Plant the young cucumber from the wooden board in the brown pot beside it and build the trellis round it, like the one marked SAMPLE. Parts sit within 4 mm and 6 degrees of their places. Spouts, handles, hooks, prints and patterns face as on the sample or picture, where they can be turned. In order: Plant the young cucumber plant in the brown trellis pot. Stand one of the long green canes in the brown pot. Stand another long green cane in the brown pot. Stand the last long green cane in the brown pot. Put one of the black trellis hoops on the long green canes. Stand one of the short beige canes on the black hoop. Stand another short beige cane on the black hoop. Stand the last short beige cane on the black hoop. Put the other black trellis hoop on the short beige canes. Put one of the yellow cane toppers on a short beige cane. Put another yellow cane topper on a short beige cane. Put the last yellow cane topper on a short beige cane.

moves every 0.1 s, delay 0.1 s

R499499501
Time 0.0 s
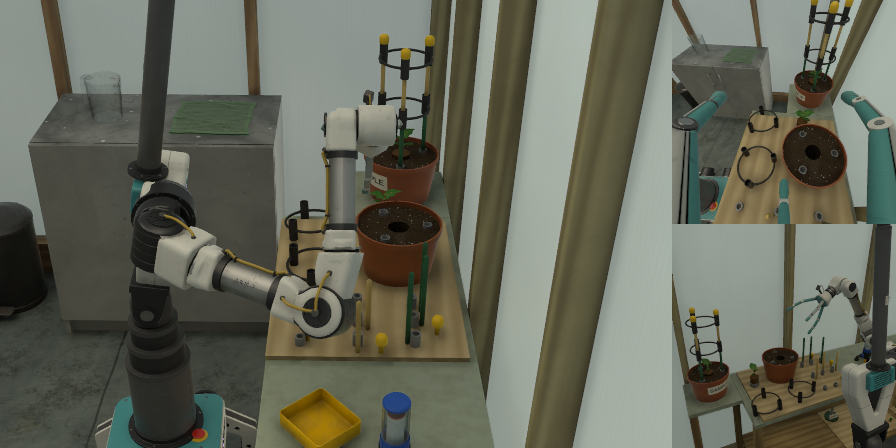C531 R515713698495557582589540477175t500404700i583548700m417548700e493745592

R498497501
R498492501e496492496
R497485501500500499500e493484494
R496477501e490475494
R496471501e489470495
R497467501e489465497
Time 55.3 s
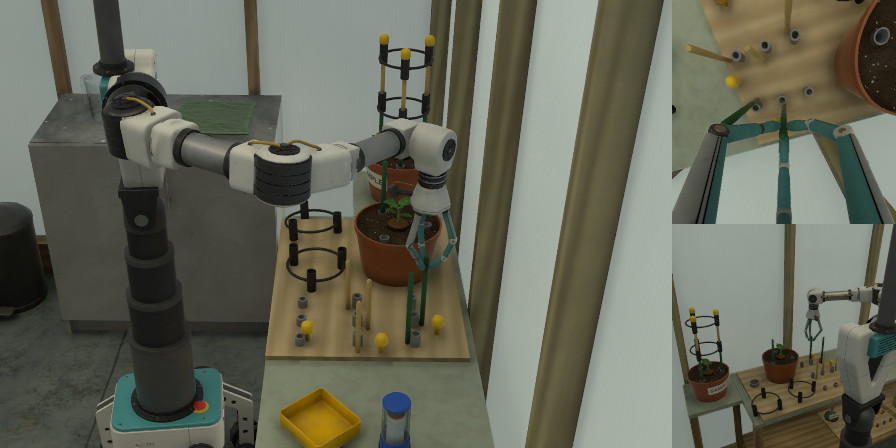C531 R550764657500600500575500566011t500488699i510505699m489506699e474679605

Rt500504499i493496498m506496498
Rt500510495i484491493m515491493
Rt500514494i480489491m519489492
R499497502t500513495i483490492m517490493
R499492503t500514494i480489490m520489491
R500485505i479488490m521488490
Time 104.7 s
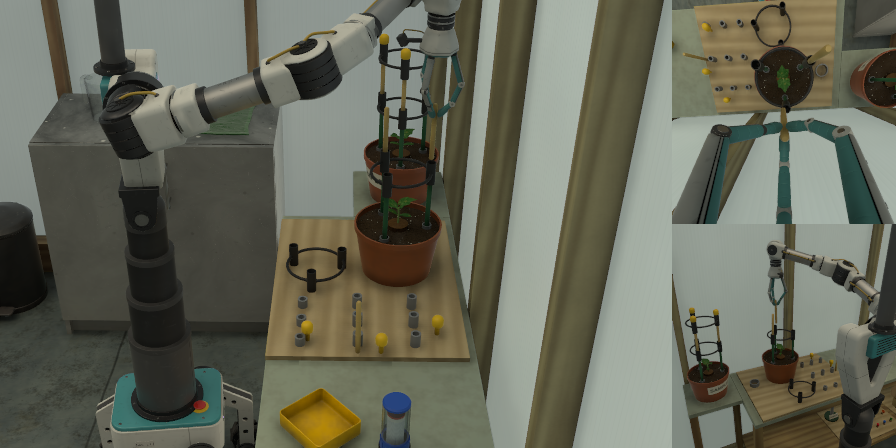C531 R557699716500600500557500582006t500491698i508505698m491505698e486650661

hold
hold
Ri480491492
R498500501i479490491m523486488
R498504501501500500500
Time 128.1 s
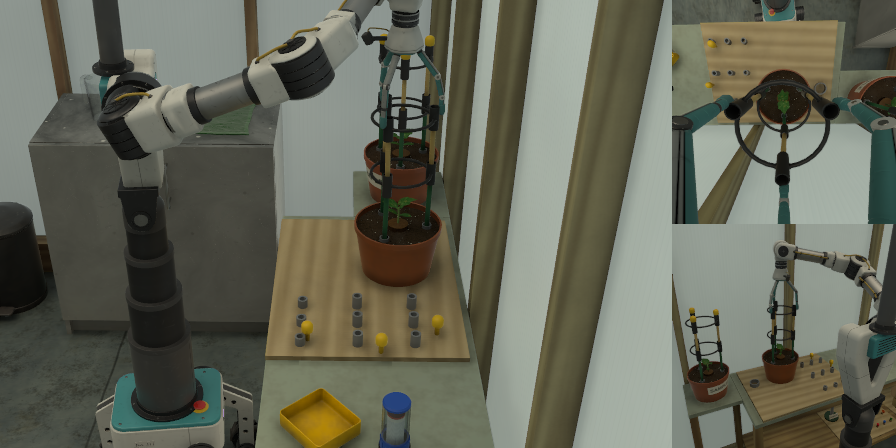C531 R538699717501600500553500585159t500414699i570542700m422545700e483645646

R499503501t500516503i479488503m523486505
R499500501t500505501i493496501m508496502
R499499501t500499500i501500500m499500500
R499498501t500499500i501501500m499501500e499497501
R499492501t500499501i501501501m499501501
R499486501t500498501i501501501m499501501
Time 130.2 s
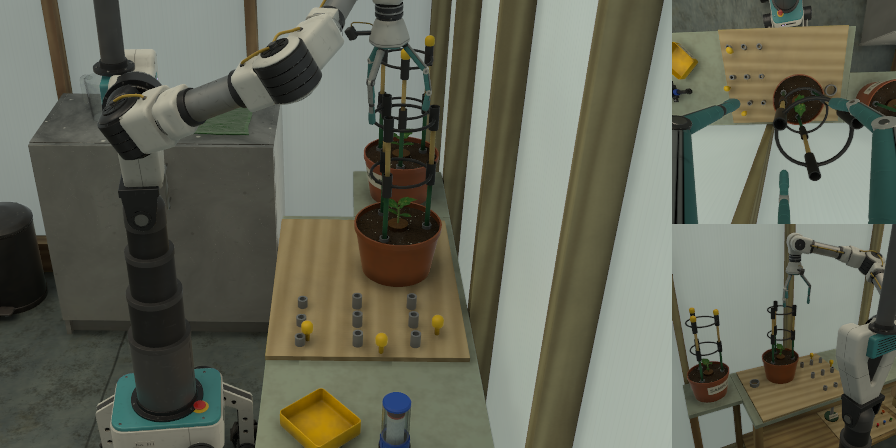C531 R529691701505600498555498584138t500426699i566538700m434538700e476640630

R480538446499503493500t500512500i490494500m510494500
R484545450499503492500t500513500i490494500m510494500e475526441
R487550454499503492500t500513500i490494500m511494500
R489553456499503492500t500512500i490494500m510494500
R491556458499503492500t500512500i490494500m510494500
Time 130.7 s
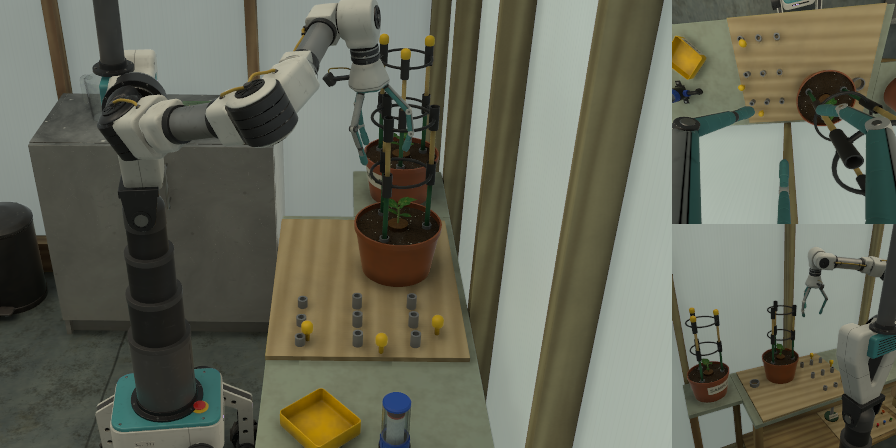C531 R522707679516599497558493581097t500448699i549528700m452528699e466648605

R493558460499503492500t500512500i490494500m510494500
R494559462499503492500t500512500i490494500m510494500
R495560463499503492500t500505500i489494500m510494500e473538464
R496560464499503492500t500505500i490495500m509495500e471536466
R496561465499502492500t500504500i495498500m504497500e471536470
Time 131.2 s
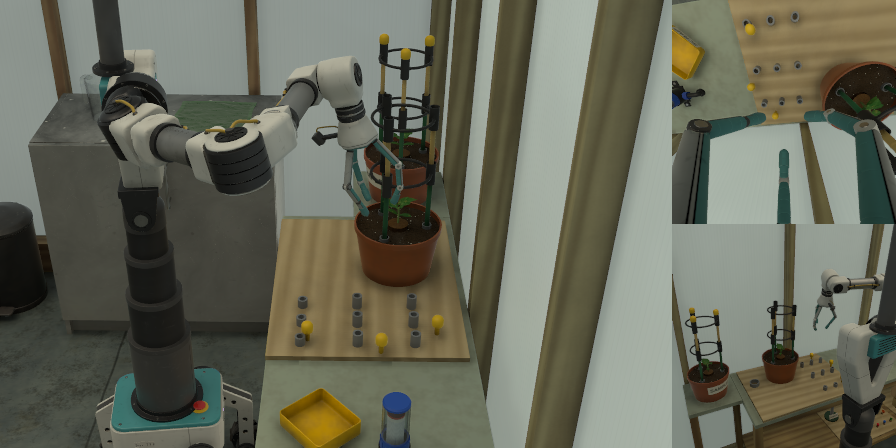C531 R521731662527596494560488579061t500464699i533519700m468519699e456663589

R497562467499503491500t500503500i498499500m502499500e470534471
R497562467499503491500t500507499i492495498m508495498
R498563468499503491500t500501500i499499500m501499500
R498563469499503491500t500499500
R498564469499502492500
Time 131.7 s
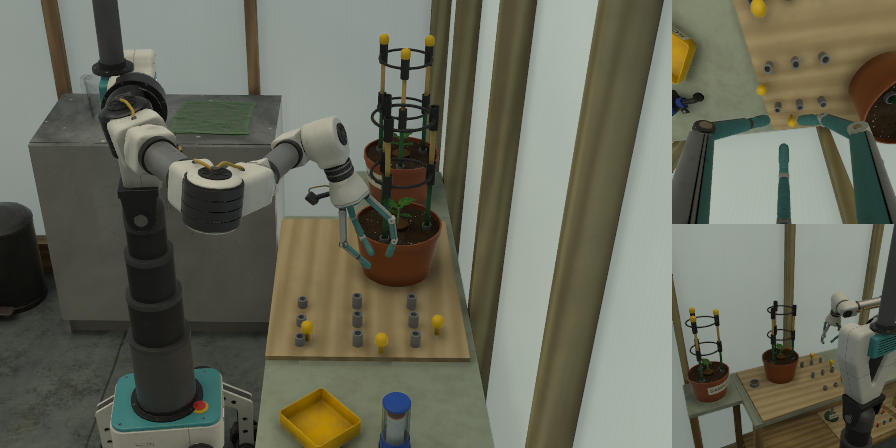C531 R521756648537592492562482577047t500470699i526515699m474515699e446677579

R498563470499502492500m499501500
R499559472499502493500
R499552476500502494500
R500541481500501496500
R499530487
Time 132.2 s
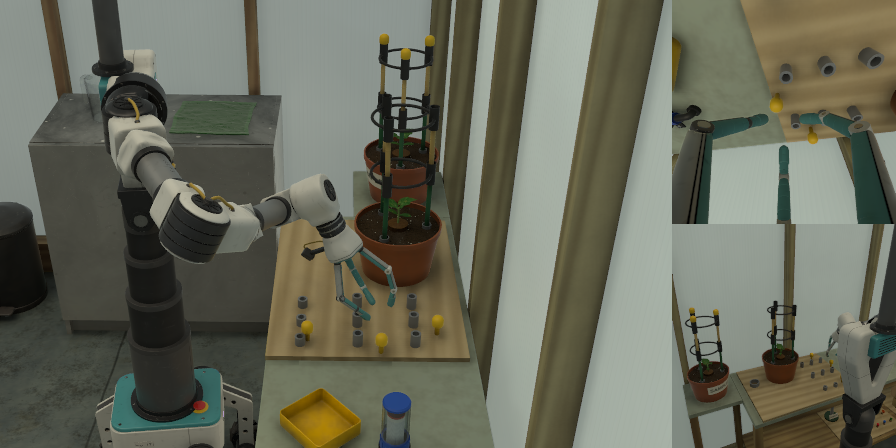C531 R521780637546588489562477575052t500468699i528516700m472516699e438687575

R499517493e496502498
hold
hold
hold
hold
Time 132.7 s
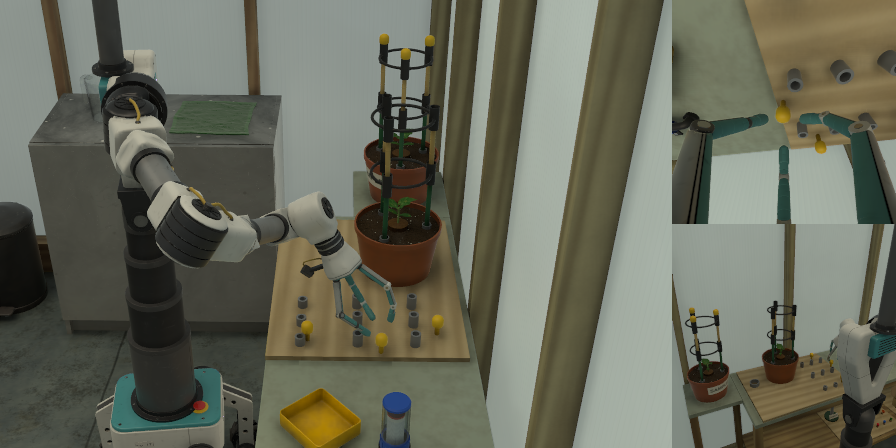C531 R521786634547588489562476575052t500468699i528516700m472516699e436689574

hold
R501504500t500504500i496497500m504498500
R502511500
R505520499t500504500i495497500m504498500
R506525499500500499500t500504500i495498500m504498500
R506525499t500504500i495498500m504498500
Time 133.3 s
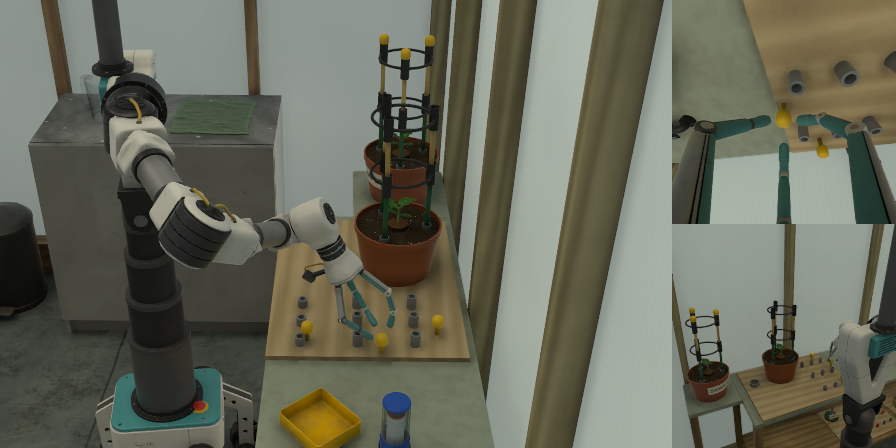C531 R523791634547588489562476575042t500472699i523513700m476514699e438690575

R505521499t500504500i495498500m504498500
R503513500t500504500i496497500m504498500
Rt500504500i496497500m504498500
Rt500504500i496497500m504498500
Rt500504500i496498500m504498500
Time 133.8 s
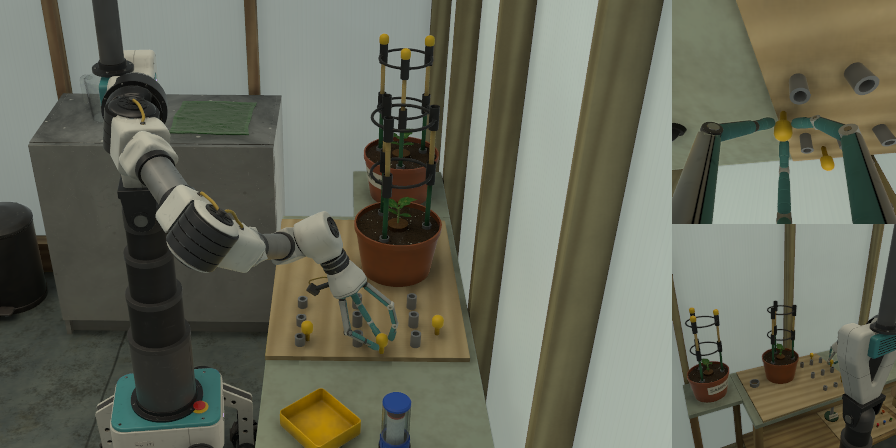C531 R525798633547587489562476575027t500479699i516509700m482511699e440693576

Rt500501500i497498499m502498499
Rt500505498i492495497m507495497
Rt500509497i487492495m512492495
R499498501t500511497i487492495m514493496
R499492501t500510497m513493496
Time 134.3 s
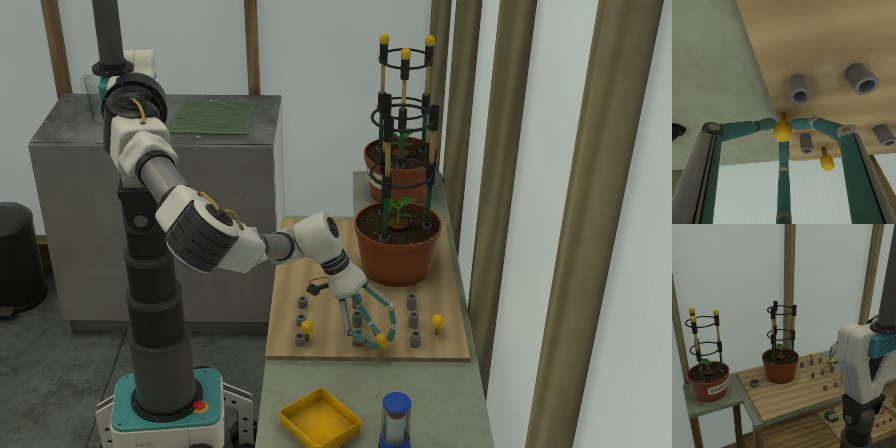C531 R525798633547587489562476575024t500480699i514508699m484509699e440693576

R499483502
R500469506500499500500
R500457510500498500500
R501446516499496500500e496481496
R501438522499494500500
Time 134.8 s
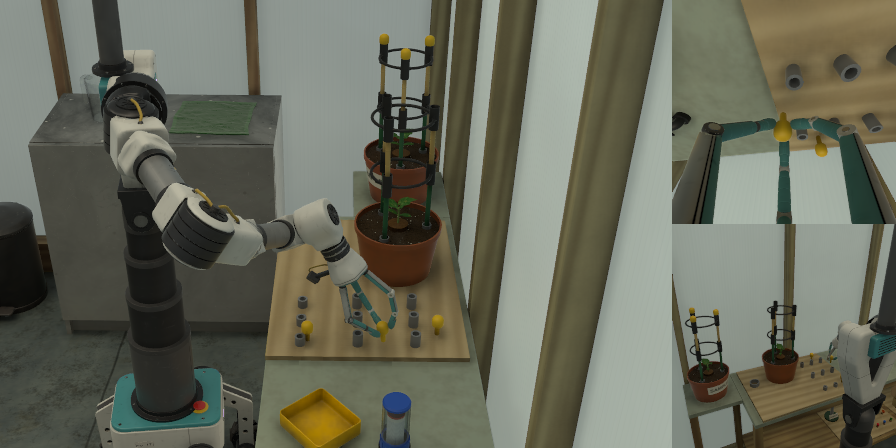C531 R525788635547588490561476576023t500481699i514508699m484510699e439691575

R501434527499492500500
R501433530500491500500
R500434532500490500500
R500434534500490500500
R500435535500490500500e509476506
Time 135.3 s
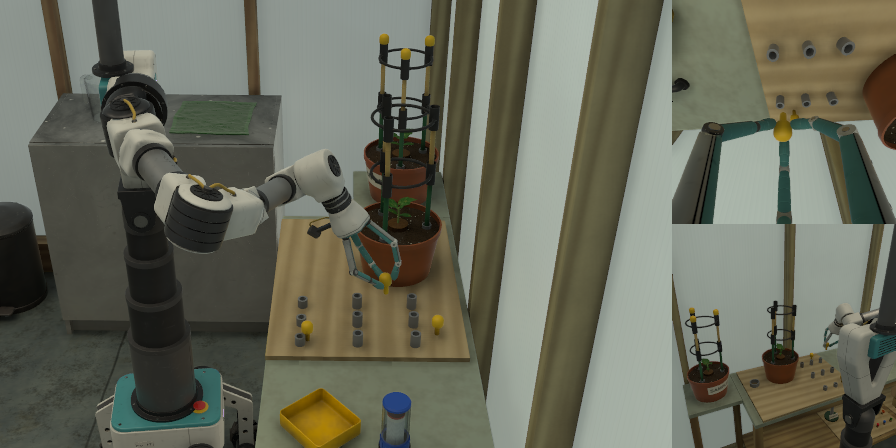C531 R526762646548587495552476582023t500481699i514508699m484510699e440683575

R500435536500490500500
R499435538500490500500
R498436538499490500500
R497436538499490500500
R495437539500490500500
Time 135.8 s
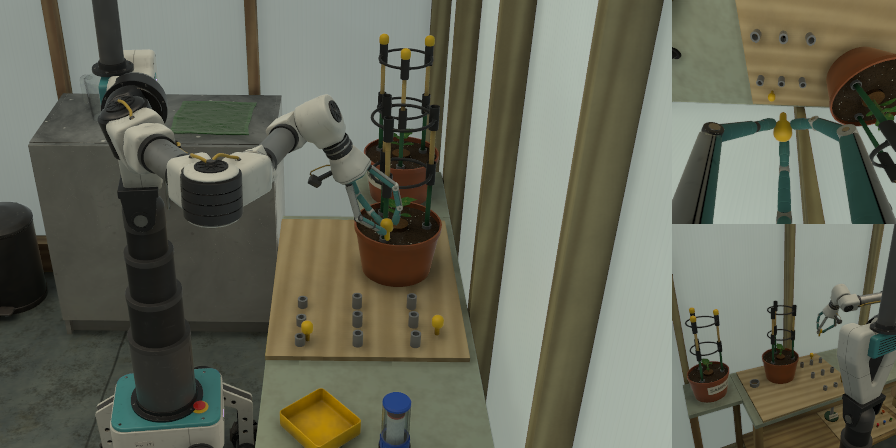C531 R527737660549587502540476588023t500481699i514508699m484510699e446673579

R493437539500490500500e513469516
R491437539500490500500i488491495m511492496e511467516
R489438540500490500500e510466517
R486439540500489500500e509467518
R483441542500489500500e509467520
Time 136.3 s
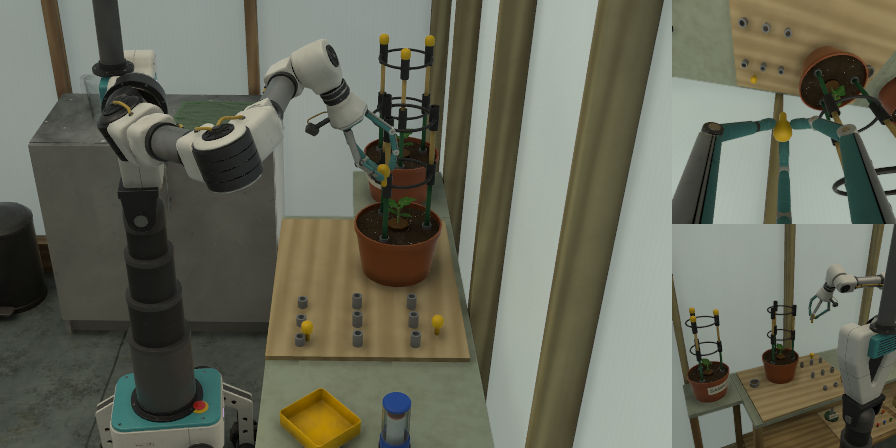C531 R524713676548587509527476593023t500481699i514508699m484509699e452660587

R482444545500490500500
R483450550500490500500
R487455555500490501500
R494463561500490501500e521472540
R502470565500490500500e523475545
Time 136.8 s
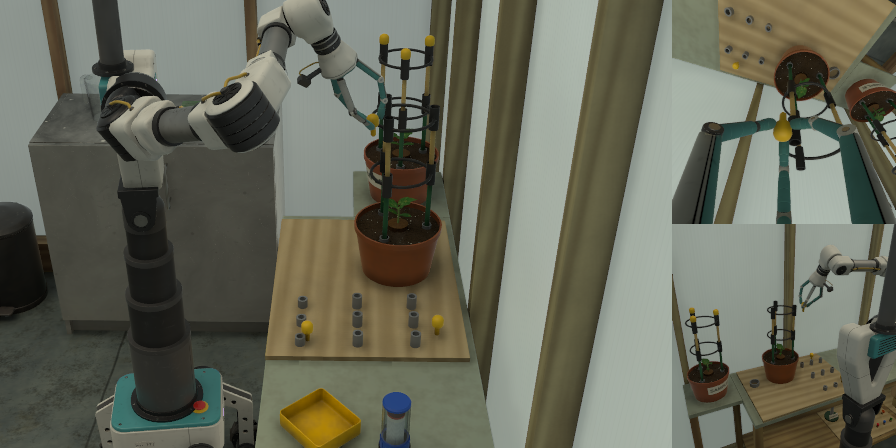C531 R519692695546587515514476596023t500481699i514508699m484509699e458647598

R510478568500490500500e525480549
R516484568501491500500e525486550
R520488563501492500500
R520491556501494499500
R517493544
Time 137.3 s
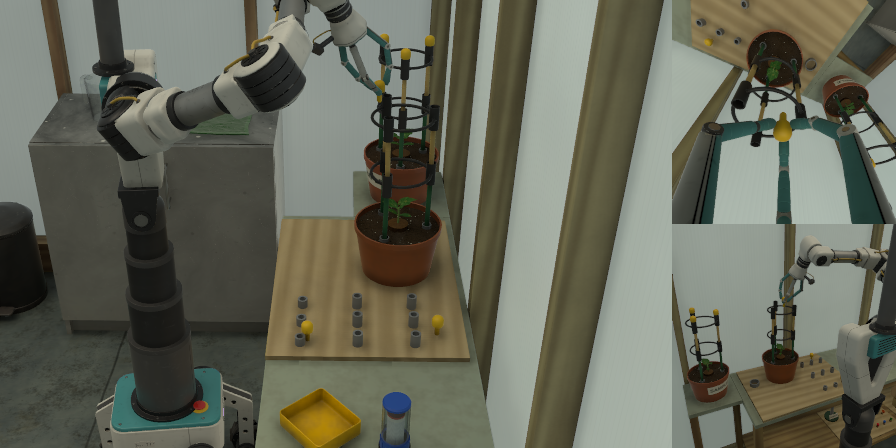C531 R525685722543588521502476597023t500481699i514508699m484509699e469638618

R512495532500497499500
R507497519
hold
hold
hold
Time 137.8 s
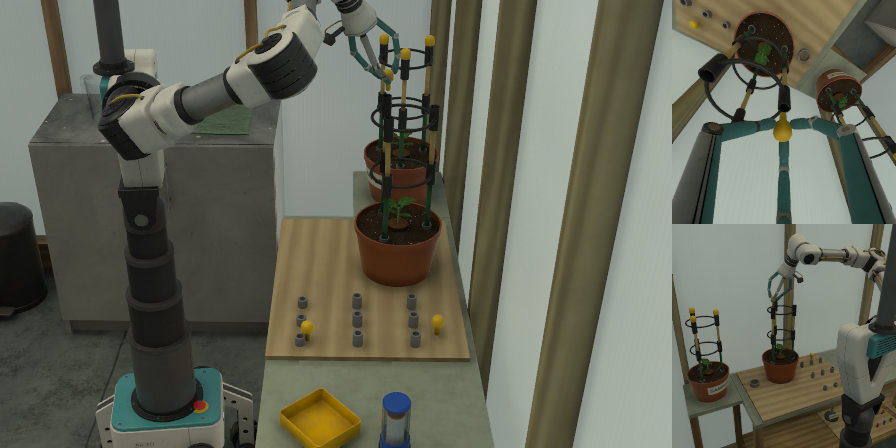C531 R530683732543588522499476597023t500481699i514508699m484509699e474637629

hold
R499503503499500501500t500514496i484488493m516490494
R499507504497500503500t500515495i483487492m518489493
R500510504497500504500i482487492
R500511503i482488492
R499511502
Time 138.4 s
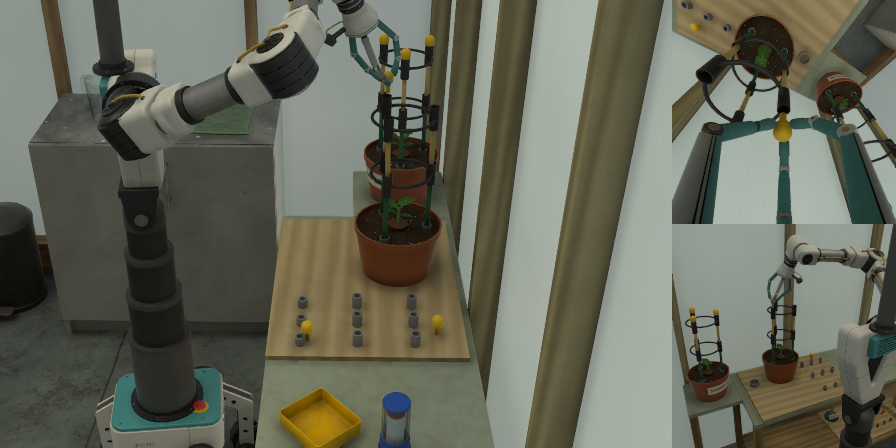C531 R530685732541589521499478598023t500481699i514507699m485509699e475637631

R498511501
R498512501e501503498
R498512501
R498514501
R499516501
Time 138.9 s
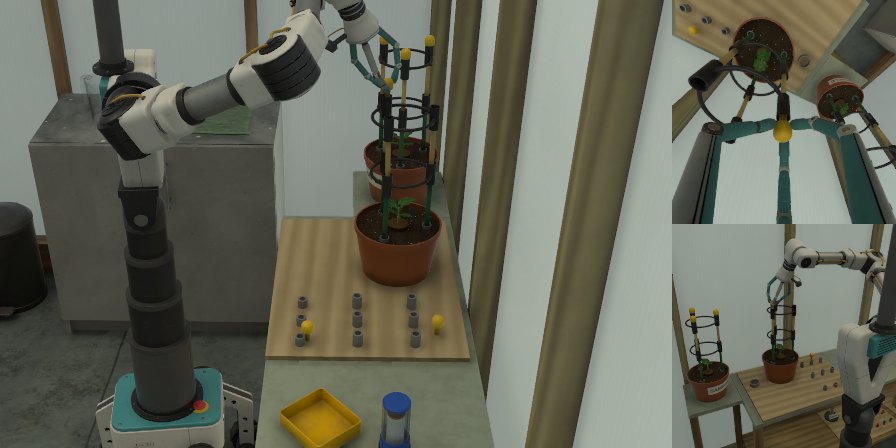C531 R530689733540590520499478598022t500481698i513508699m485509699e476638631

R499517501
R499515501
R499511501
hold
Ri484486493m519487493
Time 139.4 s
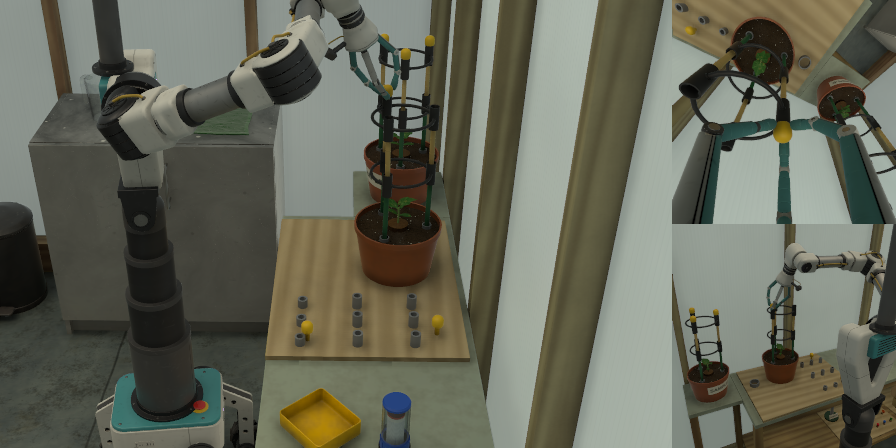C531 R530694732540589520499478598022t500482698i513508698m484510699e476640631

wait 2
R499503501t500507498i492493497m510493497
R499500501t500501500i500500501m500500501
R499499502t500499500i501500500m499500500
R499498501t500498500i501500500m499501500
R497492501t500498500i502500499m499500499
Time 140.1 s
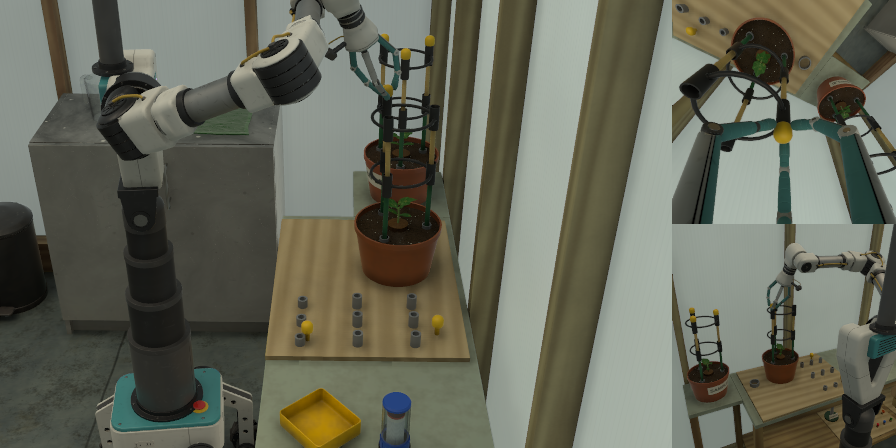C531 R530694732540590520499478598025t500481698i514510699m482511700e476640631

R496484499t500498500i502501500m498501500
R495475493t500491501i511506501m493504500
R495471485499501500500t500489501i512506501m491505500
R498473475t500492501
R502479467500502501500i504502500e488497475
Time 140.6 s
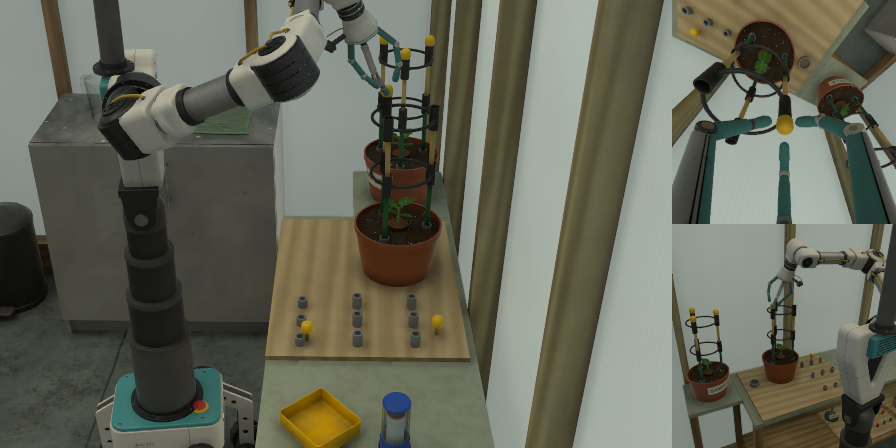C531 R529688730539590520500479598044t500471699i524515699m476515699e475638630

R506486458500504501500e487501469
R509491451500505501500i501500500e486505465
R511498444499506502500t500499500e485510461
R513504438499507502500e484514459
R515512434499508502500e484519458
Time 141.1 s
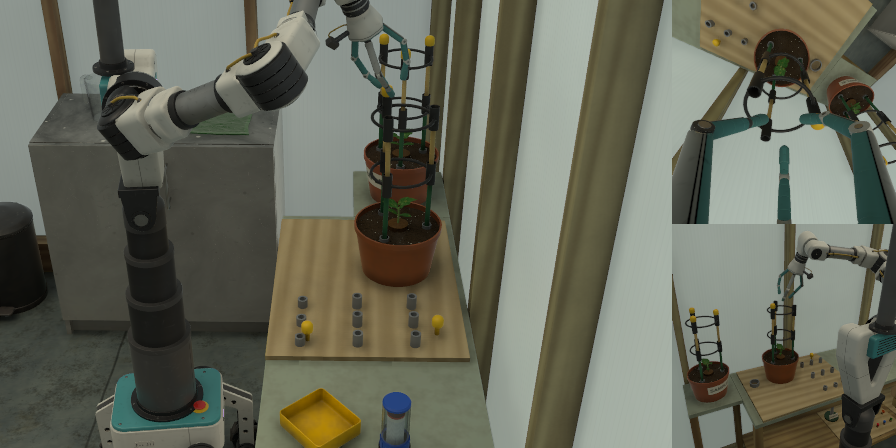C531 R531682713539590518505479598051t500468699i528516699m472516699e469638618

R516520435499509502500e484523459
R517531440499509502500e486526463
R517541446499509502500e489528468
R517551455499509502500e492530472
R516557462499509502500e494531476
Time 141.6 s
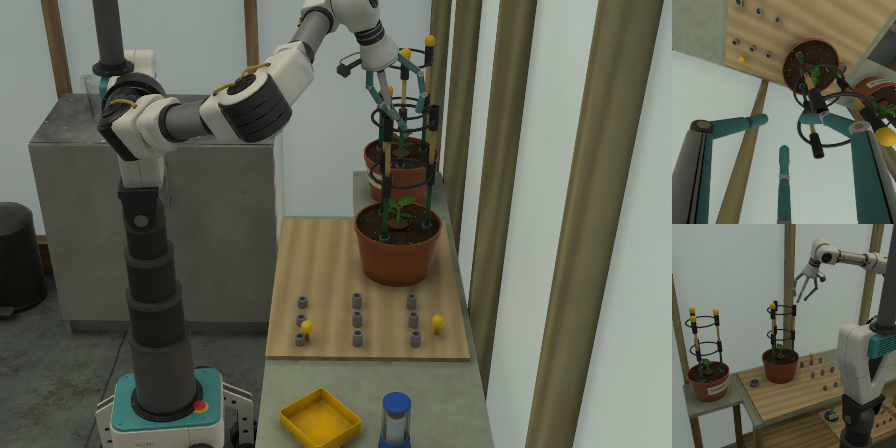C531 R538692687538592513517480596052t500467699i528516699m472516699e463647603

R514562468499509502500e496532480
R513565472499509502500e498532484
R512567475499509502500e499530487
R512567477500509502500e499528489
R512568478500509502500
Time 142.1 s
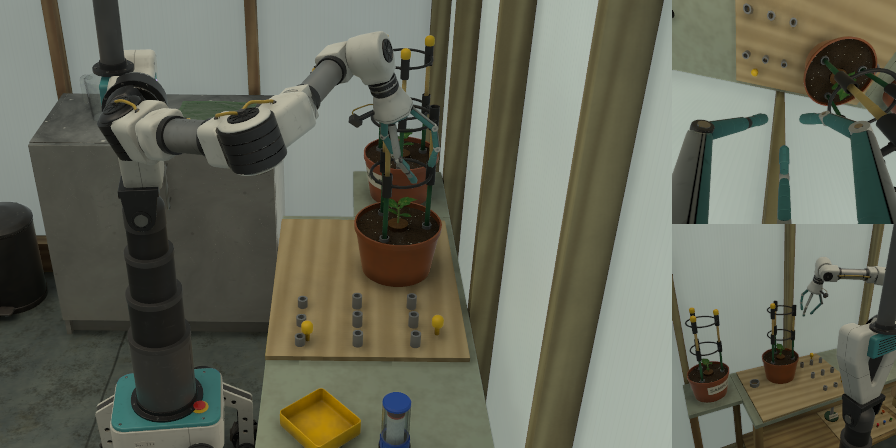C531 R544717673536593507529481594052t500467699i528516699m472516699e462659596

R512568478500509502500
R511569478499509502500
R511569479499508502500
R511569479499508502500e503527498
R511568478500509502500e505526502
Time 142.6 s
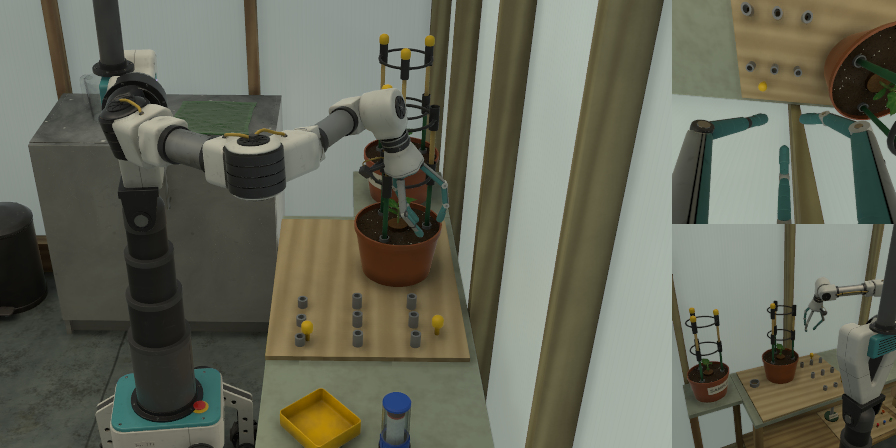C531 R549745663534594503541483589052t500467699i528516699m472516699e463670594

R511568478500509502500e505526502
R511568478500508502500
R510563479500506501500
R508557481499505500500
R506544485499504500500
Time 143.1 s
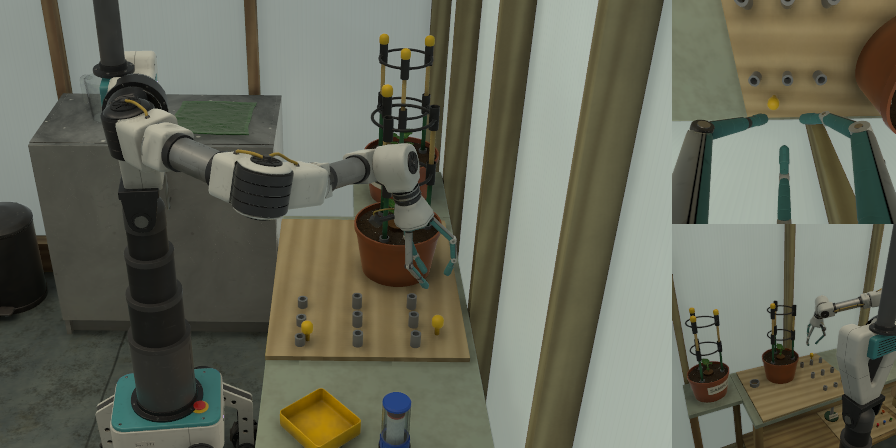C531 R553773654530595499552485584052t500467699i528516699m472516699e465681595

R504532489
R502519494
hold
hold
hold
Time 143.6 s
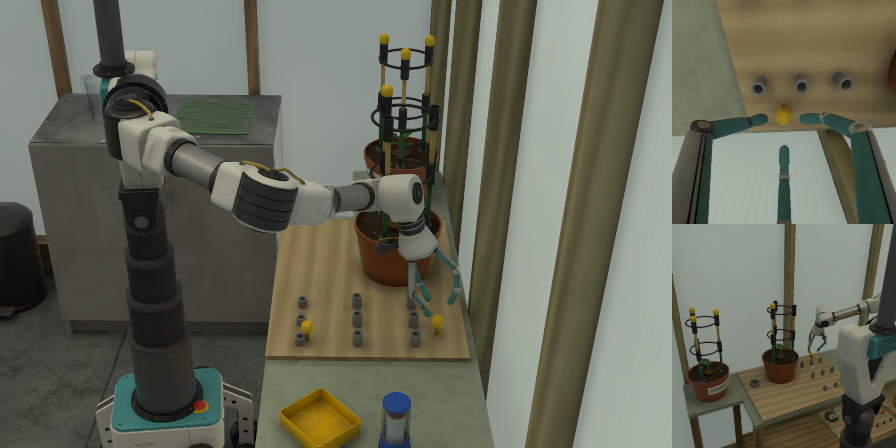C531 R555786649530595497555485583052t500467699i528516699m472516699e466687596

hold
R500504501t500502500i498499500m502499500e500500501
R501510500t500505500i496498500m504497500e503502504
R502519500
R504525500t500505500i496498500m503498500
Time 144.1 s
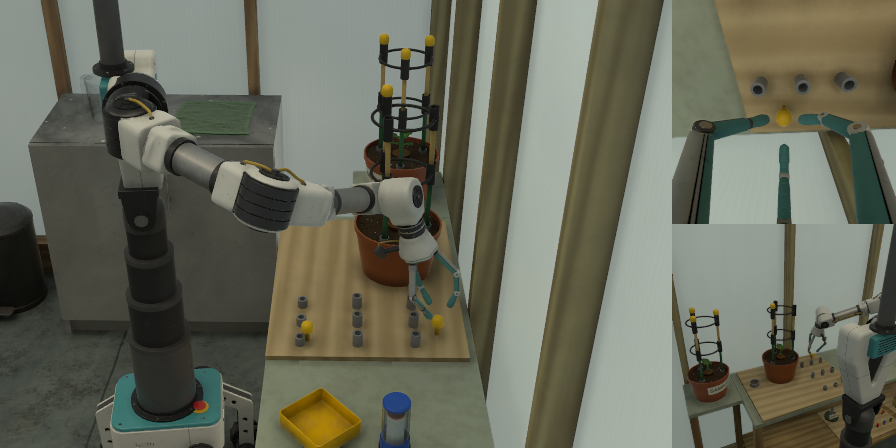C531 R556788649530595497555485582045t500471699i525515699m475515699e467687596

R503525500t500505500i496498500m504498500
R503521500t500505500i496497500
R501513501t500505500i496497500m503498500
Rt500505500i496498500m503498500
Rt500505500i496498500m503498500
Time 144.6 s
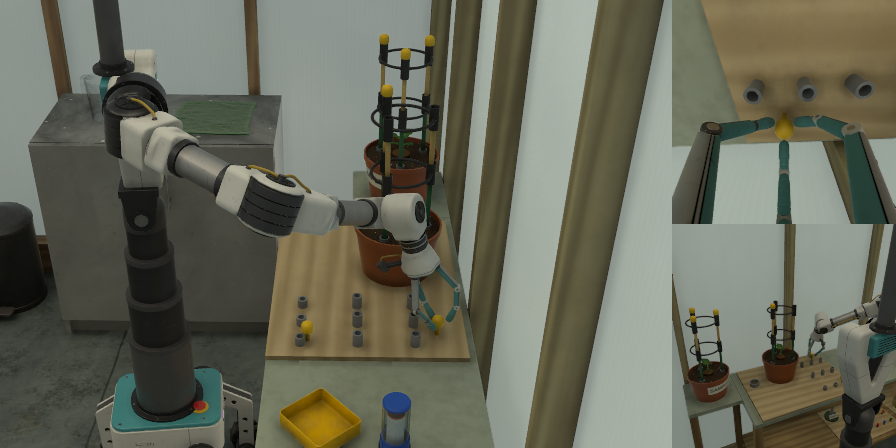C531 R557797649530595497555485582031t500479699i519511699m480512699e468691599

Rt500505500i496498500m503498500
Rt500505500i496497500m503498500
Rt500499500i501500500m499500500
Rt500504499i495496498m505497499
R499498500t500508497i489493496m510494497
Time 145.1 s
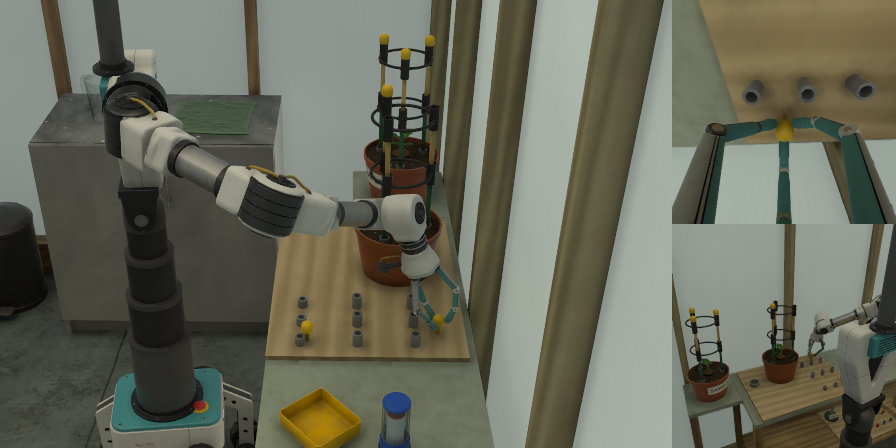C531 R557797649530595497555485582026t500482700i517510700m482510699e469691599

R499492501t500512496i485491495m514492495
R499484502
R499470504501499500500
R499458507500498500500t500508498i489492496m510494497e497480495
R500445511500497500500t500507498i491493497m507496498
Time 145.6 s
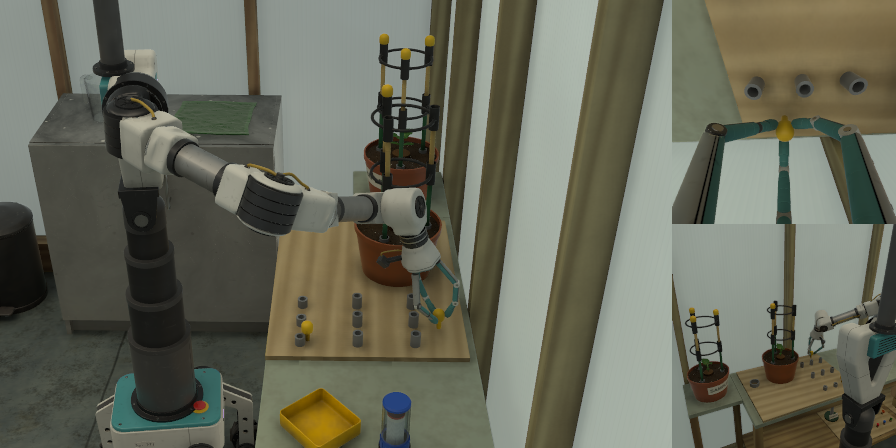C531 R557792649530595498554485583023t500484699i515510699m484509699e468690598

R501436516500495500500
R501432520500494500500
R501431523500494501500t500507498
R501431524500494501500e504471507
R501431526500493501500e505471509
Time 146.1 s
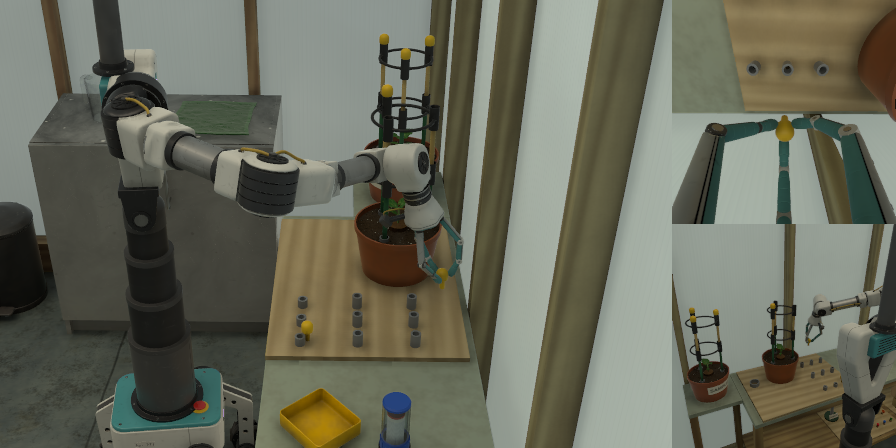C531 R559767656530595500548485586023t500484699i516510699m484509699e468680597

R501431527500493500500e505469511
R501432528500493500500
R501432529500493500500
R500432530499493500500
R500433531499493500500
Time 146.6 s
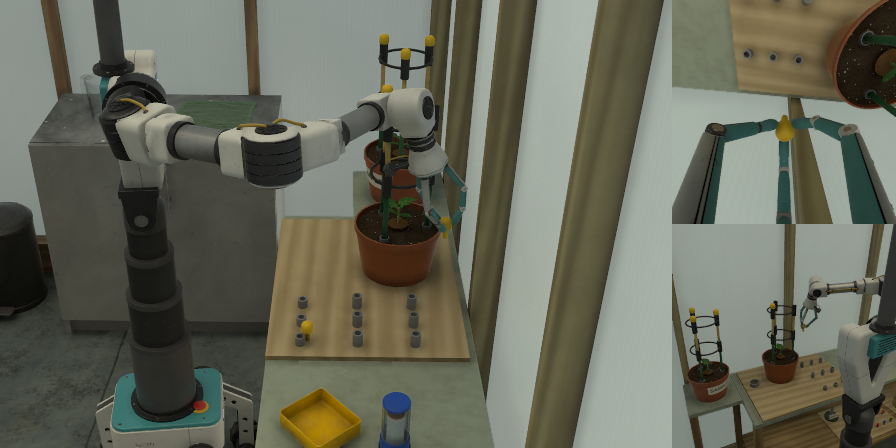C531 R560740667530595503540484590023t500484699i516510699m484509699e470668602

R499433531500494500500e507471521
R499434533500494500500e507471523
R498435534500493500500e507471525
R497436536500493500500e507472528
R497437538500493500500e507474530
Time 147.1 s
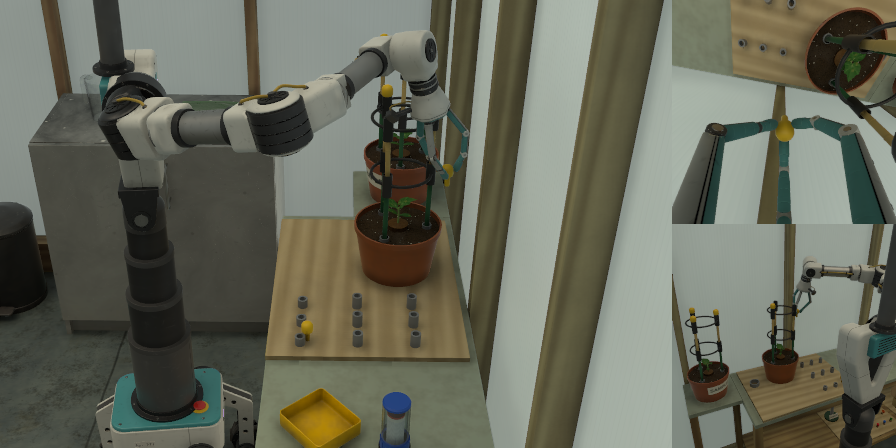C531 R560714679529595505531485594023t500484699i516510699m484509699e473656611

R496440541500493500500e507473534
R495442545500493500500
R493447550500494500500
R491454554500494500500
R490465555500495500500
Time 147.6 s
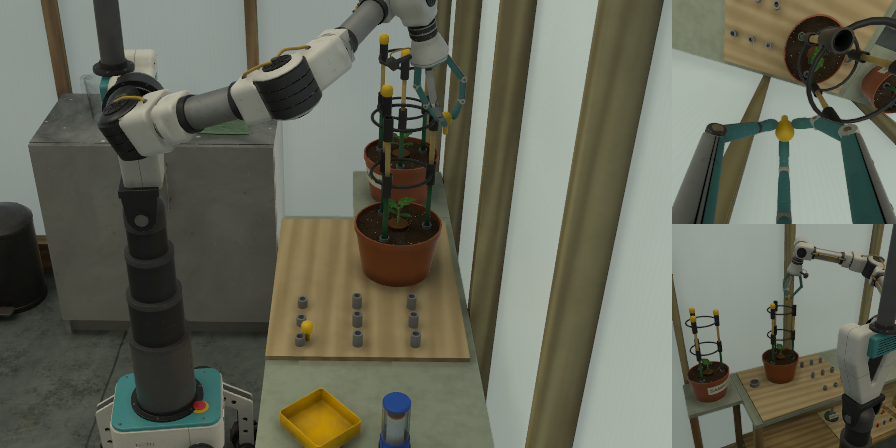C531 R559691697528595508523485596023t500484699i516510699m484509699e476645625

R490474553500496499500e505485539
R491483543500497499500
R492489532
R495495519
hold
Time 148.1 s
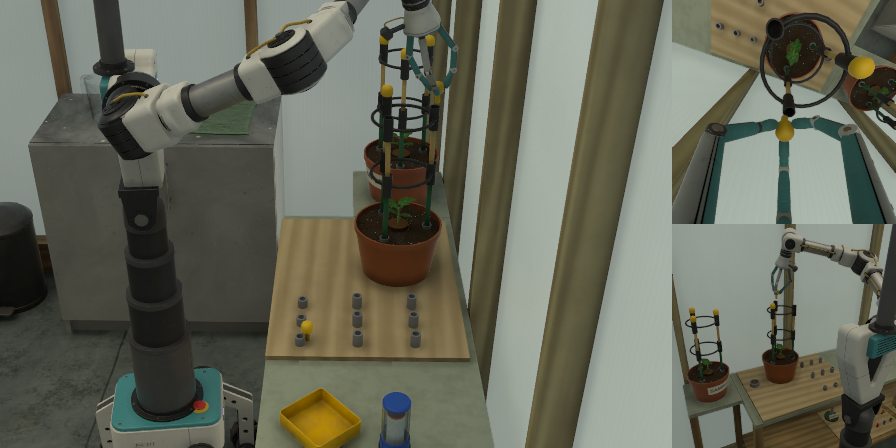C531 R557683715529595509518485597023t500484699i516510699m484509699e478639639

hold
R498499502
hold
hold
R499503501500500503500t500508497i488491495m510494496
R499507500499500505500t500510497i486490495m512493496
